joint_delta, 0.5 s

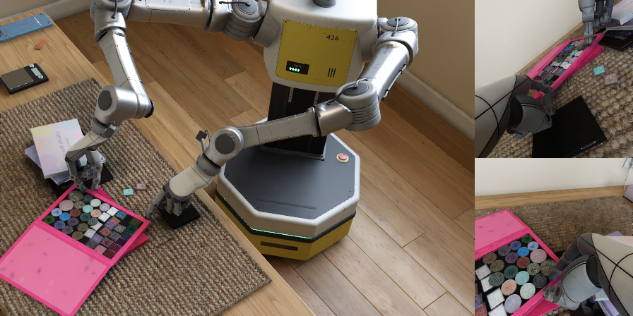R joints 82 89 -90 106 63 -67 136, 683 -531 38, 41 25 -88, 17 -97 -20, 3, tips 16 37 134, 17 65 136, 6 47 81, -11 43 72. L joints 101 6 -93 68 64 -38 59, 696 -309 9, 12 -12 -98, -71 68 -17, 0, tips 27 -85 102, 31 -119 131, 6 -44 71, -10 -41 63. Torso joints 445. Camera 1711 -99 1319, -68 -4 -73, -14 99 8

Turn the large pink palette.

R506487503519497447563499t500500500i500499500m500500500r500500500 L497496502474521506470500t500500500i499500500m500500499r500500500
